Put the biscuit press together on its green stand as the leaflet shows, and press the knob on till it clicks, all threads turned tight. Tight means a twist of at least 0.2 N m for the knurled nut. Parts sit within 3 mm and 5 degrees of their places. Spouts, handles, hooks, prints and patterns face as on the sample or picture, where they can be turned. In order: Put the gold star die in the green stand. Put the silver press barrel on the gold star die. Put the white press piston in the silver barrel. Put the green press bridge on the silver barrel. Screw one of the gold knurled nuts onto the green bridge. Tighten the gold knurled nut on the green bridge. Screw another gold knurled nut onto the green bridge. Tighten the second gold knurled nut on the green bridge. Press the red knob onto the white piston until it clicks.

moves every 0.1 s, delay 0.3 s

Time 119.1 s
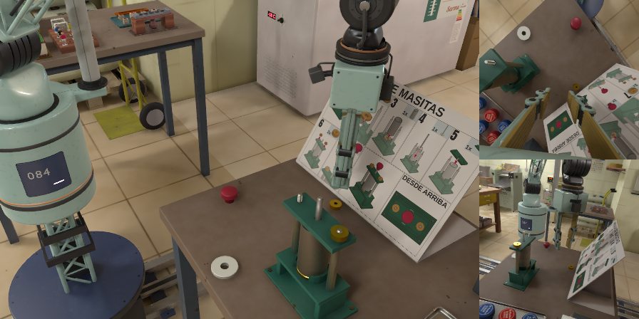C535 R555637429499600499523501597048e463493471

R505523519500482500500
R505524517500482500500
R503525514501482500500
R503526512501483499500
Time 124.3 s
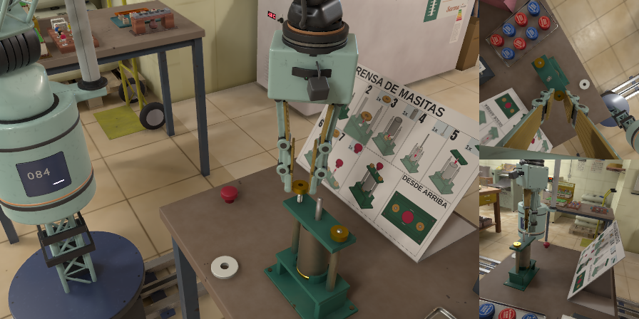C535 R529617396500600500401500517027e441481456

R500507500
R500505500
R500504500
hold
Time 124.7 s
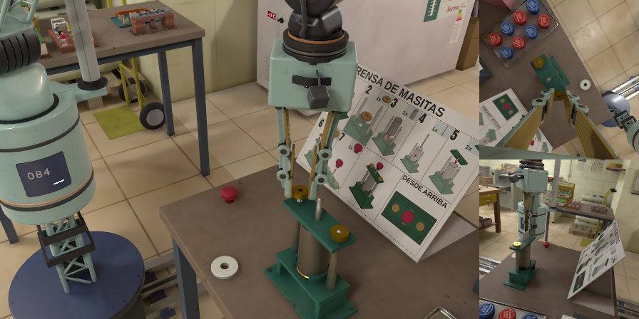C535 R529620396500600500401500517027e442482456

hold
R500502500500517500500
R500502500500534500500
R500502500500540500500
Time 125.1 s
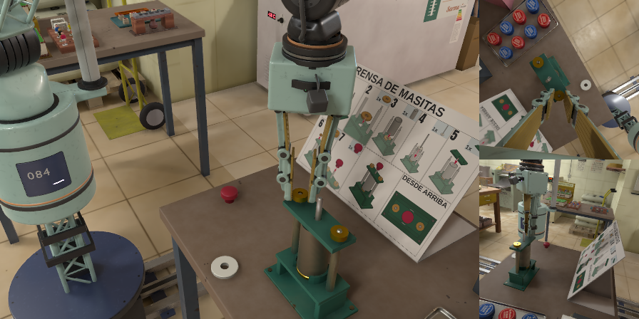C535 R529621396500600500401500517027e442482455

R500502500500541500500
R500502500500541500500
R500502500500540500500
R500502500500540500500
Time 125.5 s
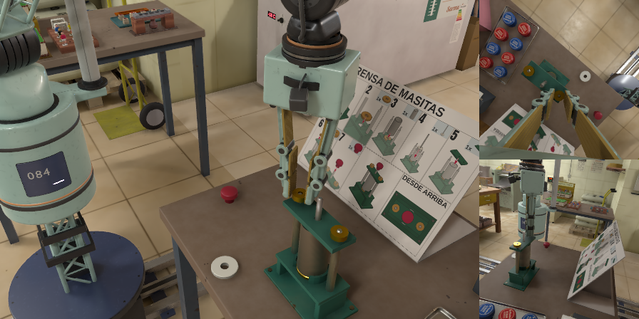C535 R528621396500600500420500561027e442482456

R500502500500541500500
R500502500500541500500
R500502500500541500500
R500502500500540500500
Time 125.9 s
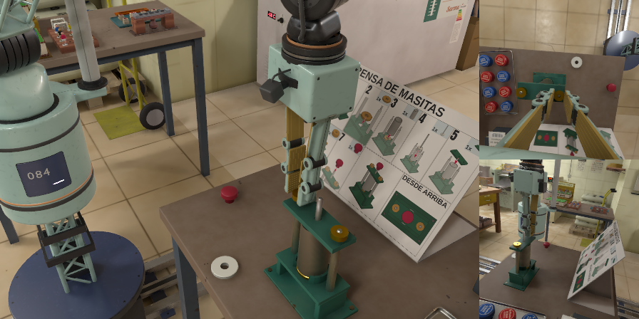C535 R528621396500600500470500595027e442482456

R500502500500540500500
R500502500500541500500
R500502500500541500500
R500502500500541500500
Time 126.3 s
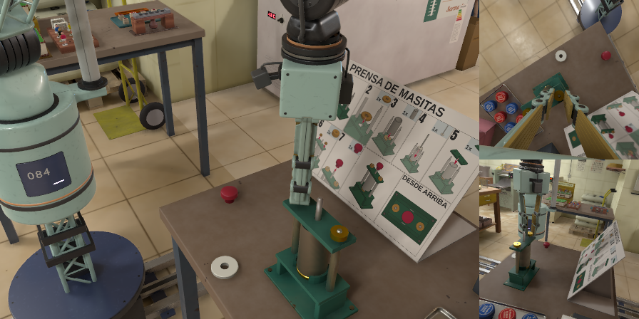C535 R528621396500600500531500595027e442482456

R500502500500541500500
R500502500500540500500
R500502500500540500500
R500502500500541500500
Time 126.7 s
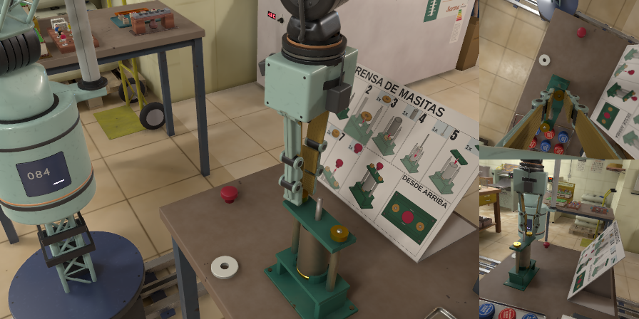C535 R528621396500600500581500559027e442482456

R500502500500541500500
R500502500500541500500
R500502500500541500500
R500502500500540500500
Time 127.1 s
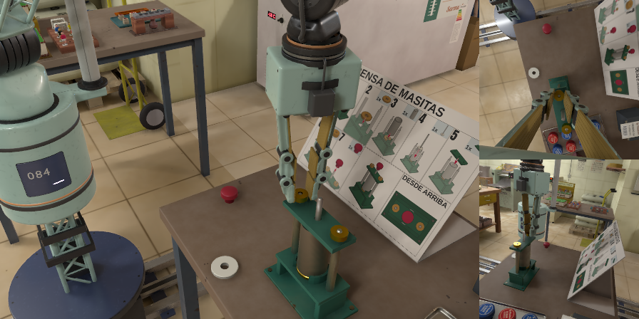C535 R529621396500600500600500502027e442482456

R500502500500540500500
R500502500500541500500
R500502500500541500500
R500502500500541500500
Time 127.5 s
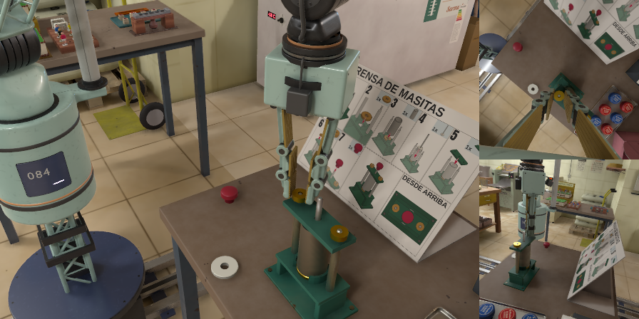C535 R529621396500600500583500444027e442482456

R500502500500541500500
R500502500500541500500
R500502500500540500500
R500502500500540500500
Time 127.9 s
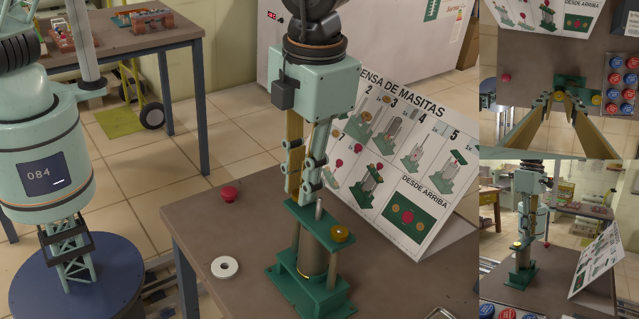C535 R529621396500600500534500406027e442482456

R500502500500538500510
R500502500500524500509
hold
R500501500
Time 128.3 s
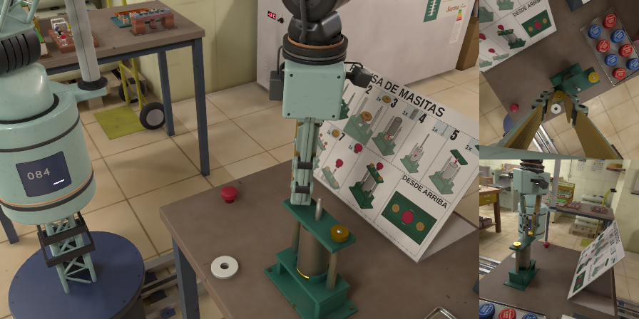C535 R529621396500600500475500403027e443482456

hold
hold
R500500500500483500500
R500500500500466500500
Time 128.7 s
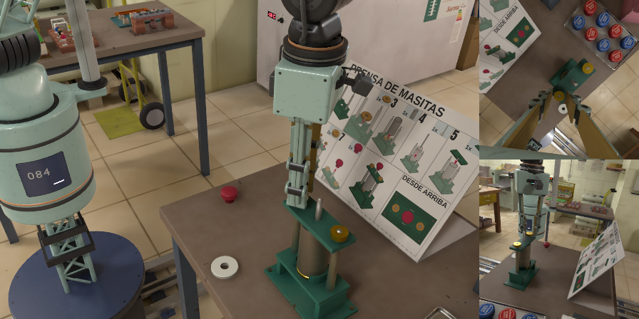C535 R529622396500600500461500408036e443483455

R500500500500460500500
R500500500500460500500
R500500500500460500500
R500500500500460500500
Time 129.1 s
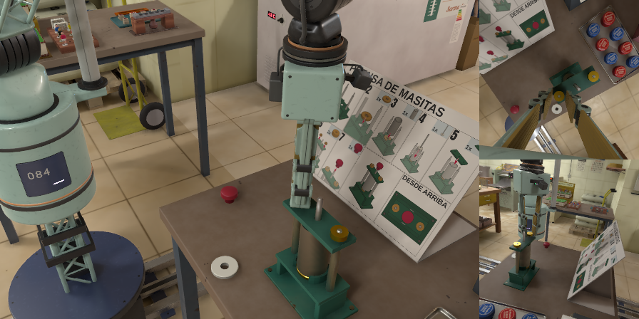C535 R529622396500600500501500400036e443483456

R500500500500460500500
R500500500500460500500
R500500500500460500500
R499500500500460500500
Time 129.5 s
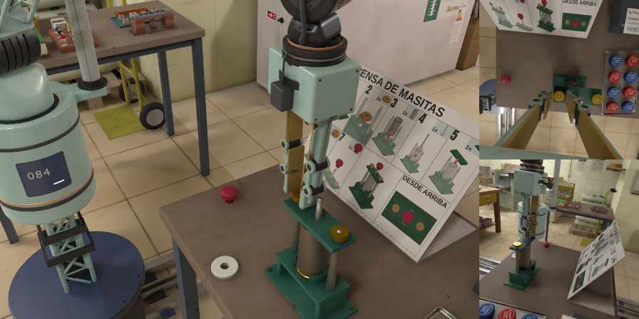C535 R529622396500600500559500419036e443482456

R500500500500460500500
R500500500500460500500
R500500500500460500500
R500500500500460500500
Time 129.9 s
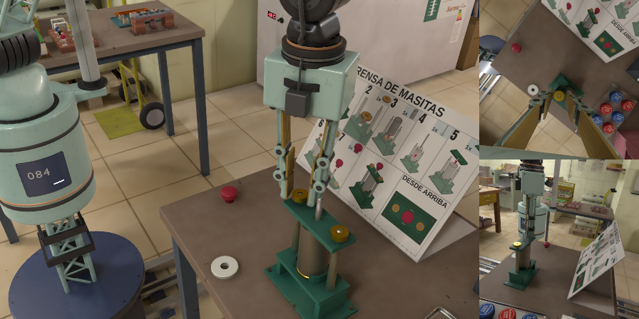C535 R529622396500600500595500469036e442482456

R500500500500461501500
R500501500500460501500
R500500500500460500500
R500500500500460500500
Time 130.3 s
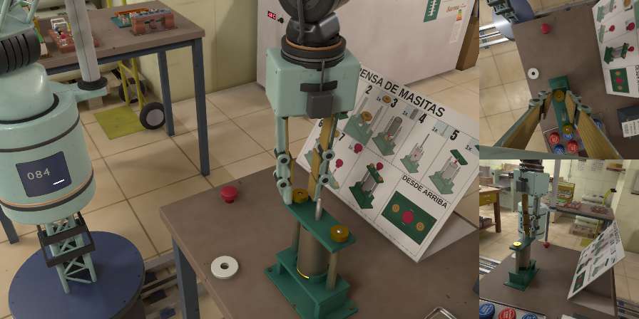C535 R529622396500600500596500529036e442482456

R500500500500460500500
R500500500500460500500
R500500500500460500500
R500500500500461500500
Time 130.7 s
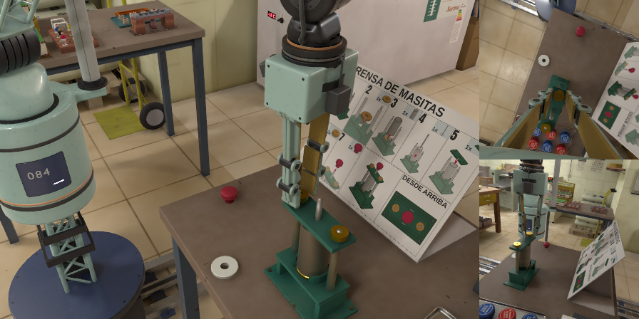C535 R529622396500600500561500580036e443482455

R500501500500460500500
R500500500500460500500
R500499500500460500500
R500500500500460500500
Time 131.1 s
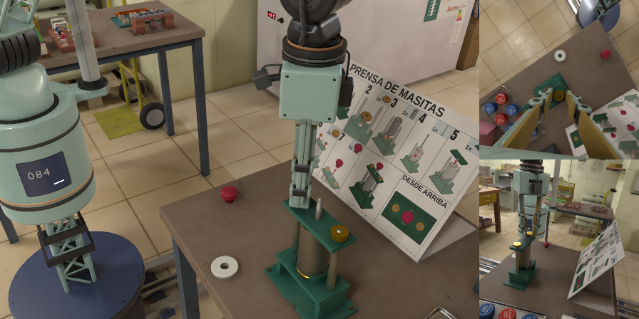C535 R529622396500600500503500600036e443482455

R500500500500460500500
R500500500500460500500
R500500500500460500500
R500500500500461500500
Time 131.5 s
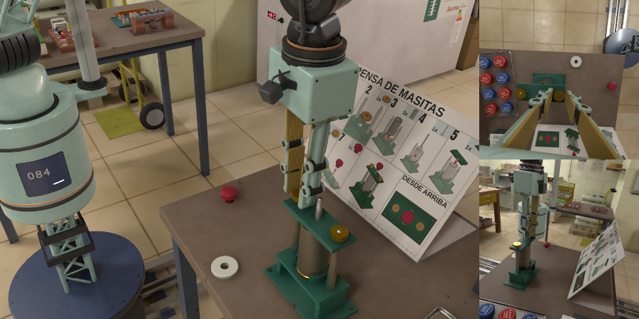C535 R529622396500600500438500579036e442482455

R500500500500461500500
R500500500500460500500
R500500500500460500500
R500500500500463500483
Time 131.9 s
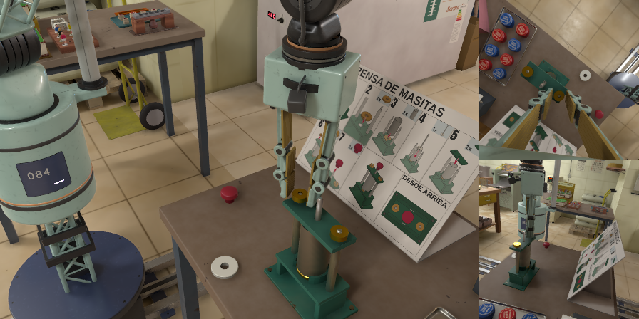C535 R529622396500600500407500536036e443483455

R500500500500476500500
R500500500500490500500
hold
R500500500500500500500
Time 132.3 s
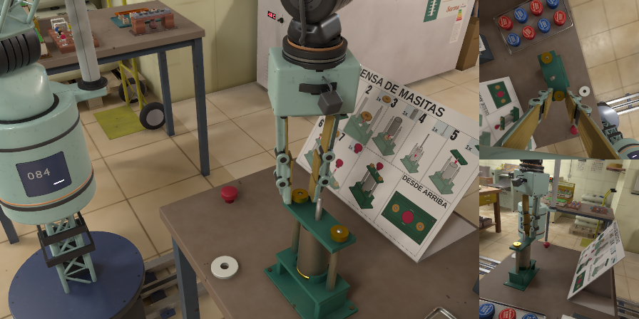C535 R529622396500600500401500486034e443483455

hold
hold
hold
hold
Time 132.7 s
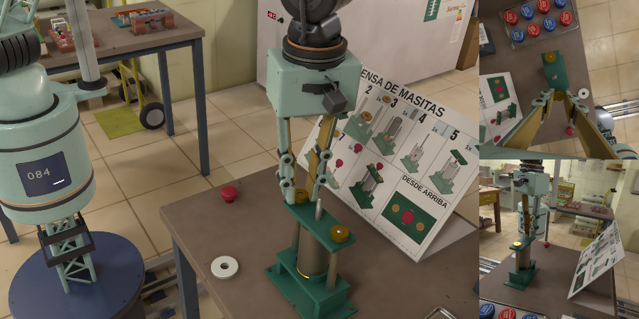C535 R529622396500600500401500483027e443483455

R500500500500517500500
R500500500500534500500
R500500500500540500500
R500500500500540500500
R500500500500541500500
